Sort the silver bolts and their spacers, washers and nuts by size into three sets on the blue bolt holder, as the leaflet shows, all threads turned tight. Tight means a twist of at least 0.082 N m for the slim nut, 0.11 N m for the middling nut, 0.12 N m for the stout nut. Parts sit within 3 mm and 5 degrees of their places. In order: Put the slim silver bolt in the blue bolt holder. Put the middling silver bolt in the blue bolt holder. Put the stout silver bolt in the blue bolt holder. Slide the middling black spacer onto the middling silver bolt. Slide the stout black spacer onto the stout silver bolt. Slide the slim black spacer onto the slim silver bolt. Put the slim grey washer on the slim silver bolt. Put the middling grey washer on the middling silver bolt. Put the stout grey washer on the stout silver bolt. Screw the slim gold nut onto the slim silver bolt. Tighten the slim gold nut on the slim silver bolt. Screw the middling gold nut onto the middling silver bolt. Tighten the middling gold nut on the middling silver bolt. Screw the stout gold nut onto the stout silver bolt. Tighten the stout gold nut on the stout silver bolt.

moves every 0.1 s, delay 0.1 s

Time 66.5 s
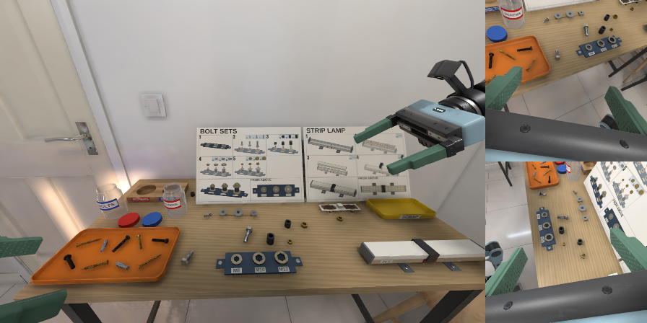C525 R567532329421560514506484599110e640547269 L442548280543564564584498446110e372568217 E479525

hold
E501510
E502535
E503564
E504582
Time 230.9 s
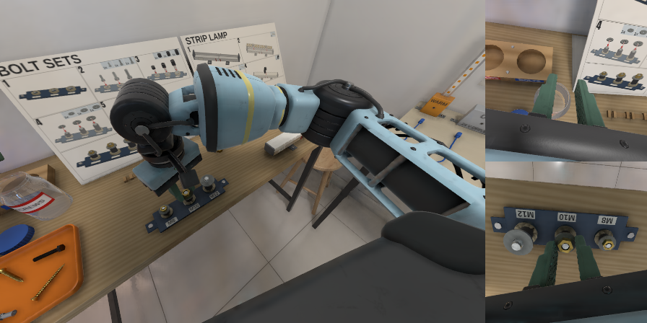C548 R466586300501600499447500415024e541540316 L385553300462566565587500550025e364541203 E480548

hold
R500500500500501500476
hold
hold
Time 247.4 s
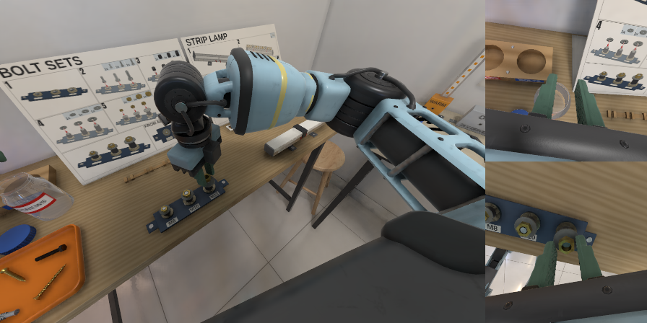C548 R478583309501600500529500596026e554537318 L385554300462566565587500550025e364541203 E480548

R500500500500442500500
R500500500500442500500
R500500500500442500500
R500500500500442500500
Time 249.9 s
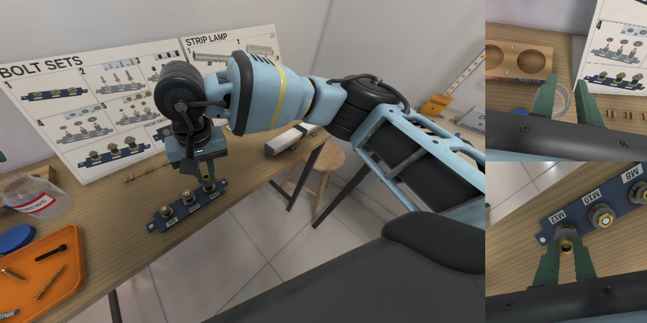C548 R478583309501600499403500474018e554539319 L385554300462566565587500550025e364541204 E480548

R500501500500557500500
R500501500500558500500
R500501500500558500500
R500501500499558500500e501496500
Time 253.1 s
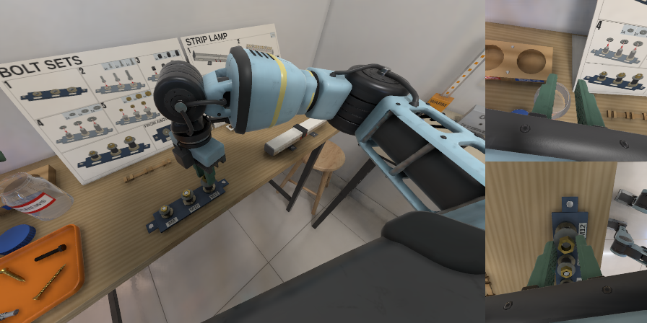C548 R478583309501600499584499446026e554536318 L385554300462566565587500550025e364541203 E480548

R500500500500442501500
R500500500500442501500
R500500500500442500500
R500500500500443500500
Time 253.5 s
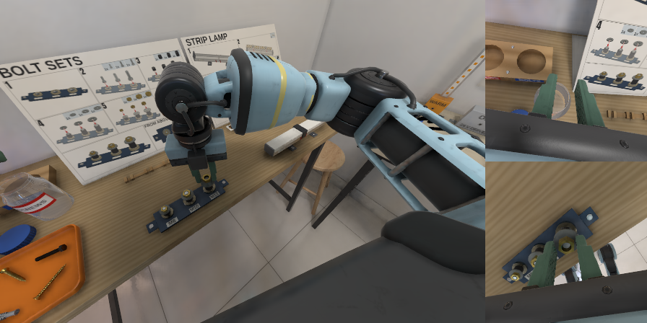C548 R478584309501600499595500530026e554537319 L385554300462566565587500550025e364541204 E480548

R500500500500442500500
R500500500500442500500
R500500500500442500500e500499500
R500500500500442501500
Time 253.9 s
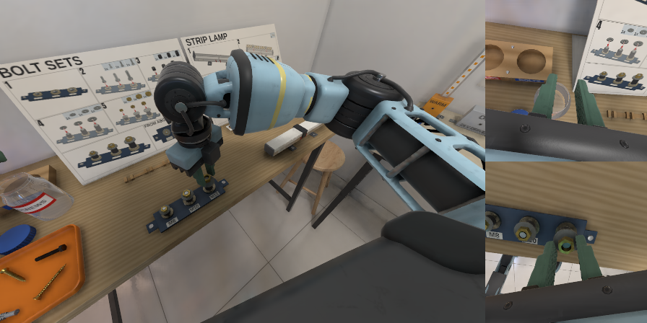C548 R478583309501600499539501592026e554538318 L385554300462566565587500550025e364541203 E480548

R500500500500442501500
R500500500500443500500
R500500500500443500500
R500500500500442500500
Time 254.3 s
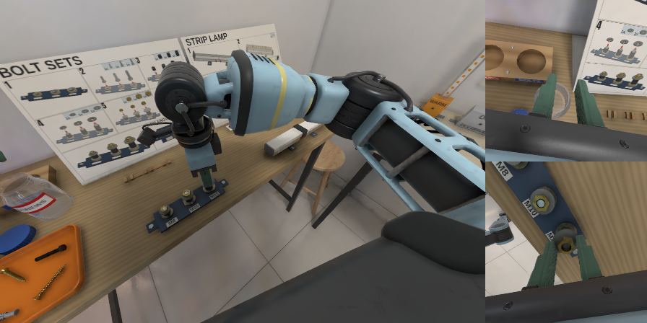C548 R478583309501600499454501589026e554538318 L385554300462566565587500550025e364541203 E480548

R500500500500442500500
R500500500500442500500
R500500500500442500500e500498500
R500500500500442500500
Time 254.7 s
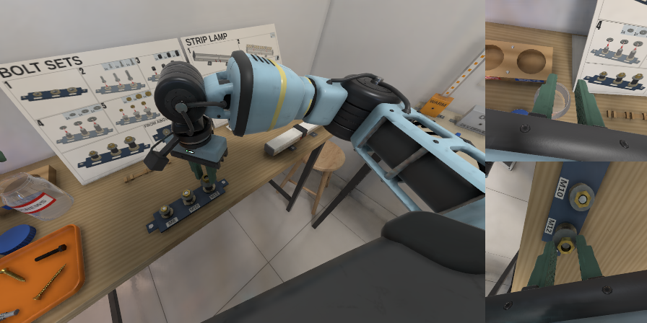C548 R478583309501600499402501522026e554539318 L385554300462566565587500550025e364541203 E480548

R500500500500442500500
R500500500500442500500
R500500500500446500500
R500500500500467500500
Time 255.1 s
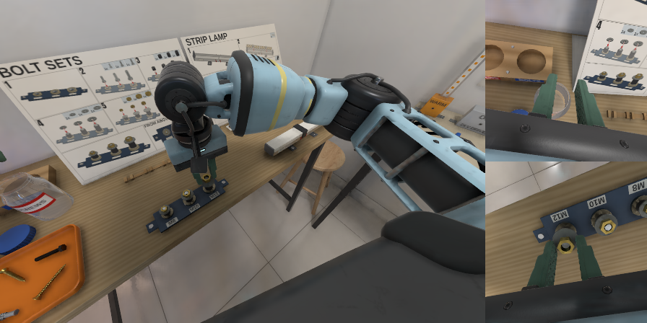C548 R478583309500600499420500439026e554539318 L385554300462566565587500550025e364541203 E480548

R500500500500488500500
hold
hold
R500500500500501500489
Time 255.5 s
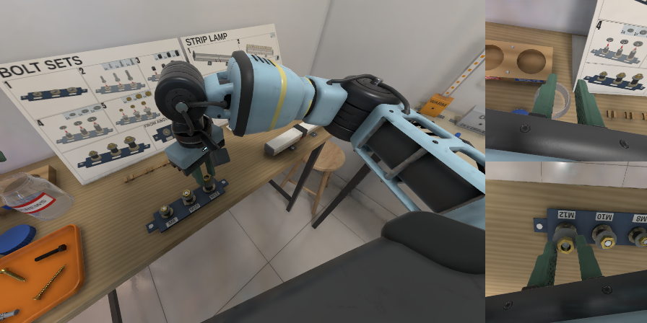C548 R478583309500600499442500418026e554540319 L385554300462566565587500550025e364541203 E480548

hold
hold
hold
R500501500500504500496
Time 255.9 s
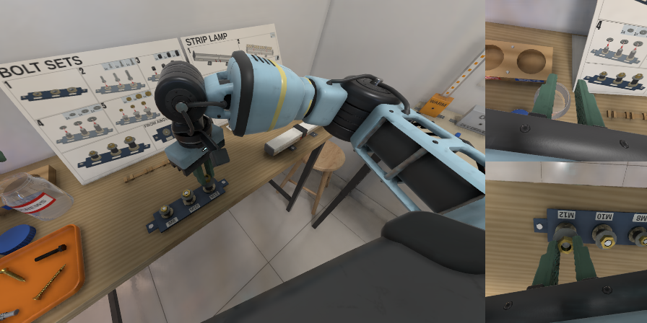C548 R478583309500600499442500419019e554540318 L385554300462566565587500550025e364541203 E480548

R500501500500524500500
R500501500500546499500
R500501500500556499500
R500501500500557500500e501497500
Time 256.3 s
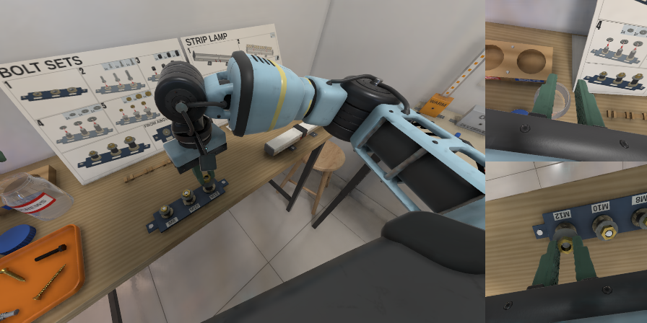C548 R478583309501600499417500444018e553540318 L385554300462566565587500550025e364541203 E480548

R500501500500557500500
R500501500500558500500
R500501500500558500500
R500501500500558500500
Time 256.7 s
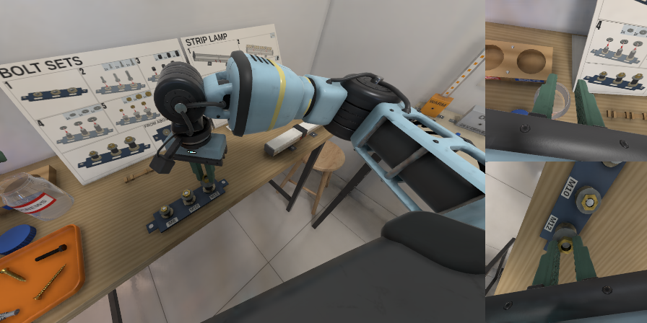C548 R477584309501600499404501528018e553539319 L385554300462566565587500550025e364541203 E480548

R500501500500558500500e501497500
R500501499500558500500
R500501499500558500500
R500501500499558500500
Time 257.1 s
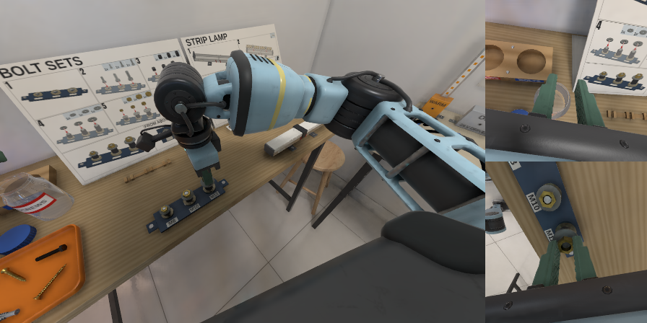C548 R478584309501600500459501591018e554538319 L385554300462566565587500550025e364541203 E480548

R500501500499557500500
R500501500500558500500
R499501499500558500500e501496500
R499501500500558500500
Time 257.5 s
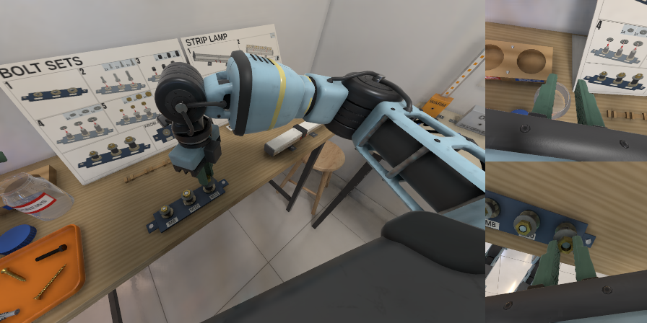C548 R478584309501600499544500590018e554538319 L385554300462566565587500550025e364541203 E480548

R500501500500558500500
R500501500500558500500
R500501500500558500500
R499501500500558500500
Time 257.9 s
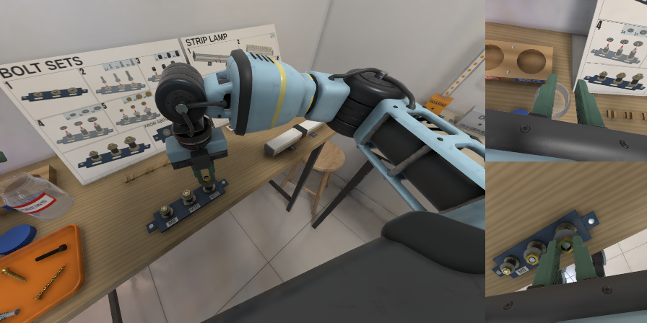C548 R478584309501600499597499524018e554537319 L385554300462566565587500550025e364541203 E480548

R499501500500558500500
R500501500500558500500e501495500
R500501500500558500500
R500501500500554500500
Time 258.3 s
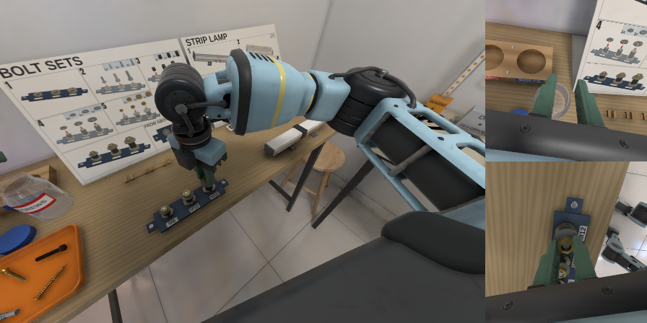C548 R478584309501600499581499441018e554536319 L385554300462566565587500550025e364541203 E480548

R500501500500533500500
R500501500500512500500
hold
hold
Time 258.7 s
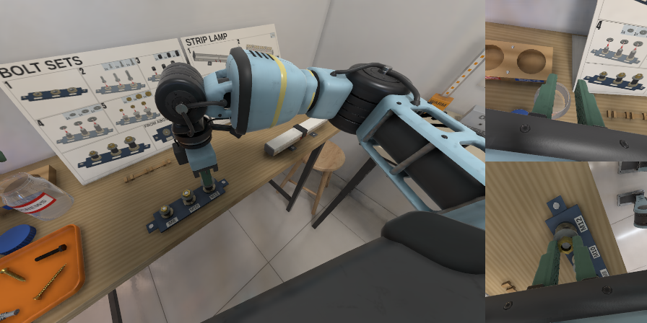C548 R478584309501600499541499409018e554535318 L385554300462566565587500550025e364541203 E480548

R500501500500499500510
R500501500500499500508
hold
hold
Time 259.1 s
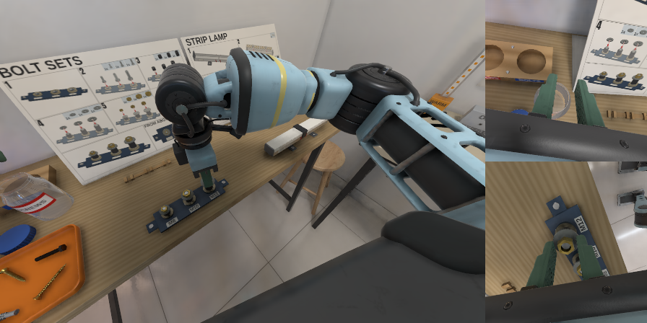C548 R478584309501600499541499409026e554535318 L385554300462566565587500550025e364541203 E480548

R500499500500496500500
R500499500500476500500
R500500500500454500500
R500500500500444500500
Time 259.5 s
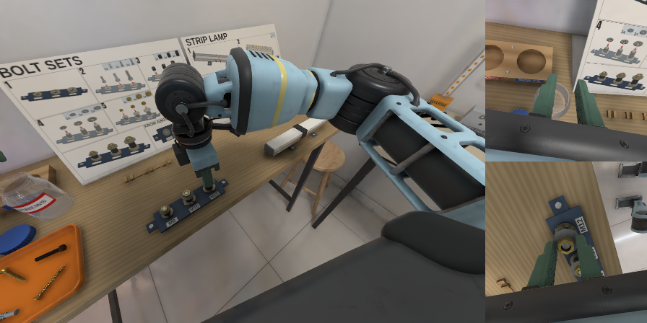C548 R478584309501600499554499416026e554535318 L385554300462566565587500550025e364541203 E480548

R500500500500442500500
R500500500500442500500
R499500500500442500500
R499500500500442500500
